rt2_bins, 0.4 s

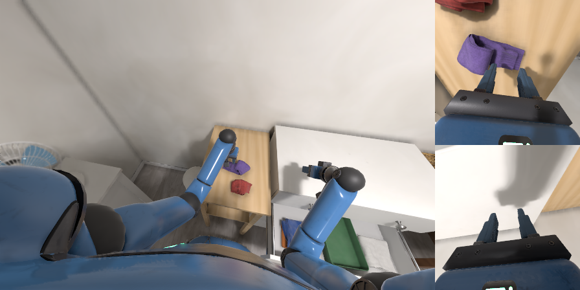R 507 -342 457, 59 -1 -81, 1 100 0, 44. L 555 39 355, 13 -8 -99, 13 99 -6, 46. Base. Head 11 52. Camera 104 16 1054, 61 12 -78, 20 -98 0

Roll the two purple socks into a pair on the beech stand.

0 128 128 128 128 128 128 137 125 93 138 145 125 108 31 128 128 128 128 128
